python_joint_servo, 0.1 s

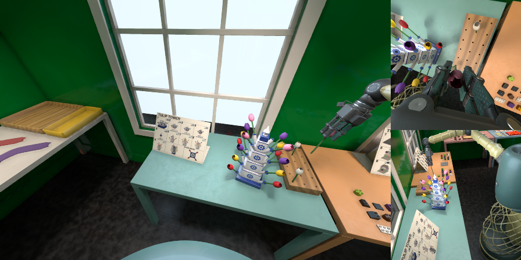R joints 127 54 45 80 -52 -79 12, 811 -471 368, -3 26 -97, 0 -97 -26, 27. Torso joints 651. Base. Camera 134 22 793, 76 21 -61, 27 -96 0
arm.servo_j([2.214, 0.935, 0.779, 1.388, -0.900, -1.371, 0.217])
arm.gripper.move(0.027)
torso.move(0.651)
base.move(0.000, 0.000, 0.000)

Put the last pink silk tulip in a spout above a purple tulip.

arm.servo_j([2.184, 0.874, 0.851, 1.283, -0.744, -1.492, 0.216])
arm.gripper.move(0.025)
